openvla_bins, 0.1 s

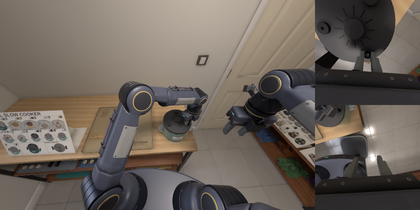R 295 103 408, 0 68 73, 99 8 -7, 48. L 193 110 669, 0 67 74, 88 -35 33, 16. Base. Camera 1593, 0 -68 -74

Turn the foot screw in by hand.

128 128 128 128 128 128 110 128 128 128 128 98 95 36 128 128 128
